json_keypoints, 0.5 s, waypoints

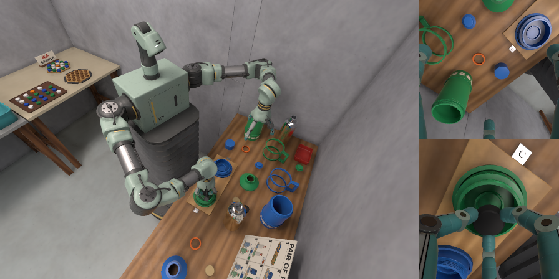R 416 -43 79, 1 0 -100, -96 -29 -1, 32, tips 0 -24 146, 20 12 145, -21 12 146. L 429 298 311, 0 0 -100, 0 -100 0, 142, tips 0 82 147, 71 -41 147, -71 -41 147. Base. Camera 698 -355 1025, -42 47 -78, 71 70 4
{"right": {"points": [415.5, -43.4, 199.0, 440.9, -35.3, 79.1, 391.5, -50.5, 78.8], "thumb": [0.0, -24.0, 145.9], "index": [20.2, 11.7, 145.5], "middle": [-21.0, 11.9, 145.6]}, "left": {"points": [429.6, 297.8, 431.2, 429.4, 216.5, 311.4, 429.3, 378.6, 311.1], "thumb": [0.0, 82.0, 146.6], "index": [71.1, -41.0, 146.5], "middle": [-71.1, -41.0, 146.5]}, "base": [0.0, 0.0, 0.000]}

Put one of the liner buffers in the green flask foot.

{"right": {"points": [415.0, -44.6, 169.9, 434.0, -38.0, 50.2, 398.6, -48.9, 49.7], "thumb": [0.0, -14.2, 142.0], "index": [8.3, 5.4, 140.4], "middle": [-8.3, 4.7, 140.0]}, "left": {"points": [429.6, 297.7, 431.2, 429.3, 216.4, 311.4, 429.3, 378.5, 311.1]}, "base": [-0.1, 0.0, 0.000]}
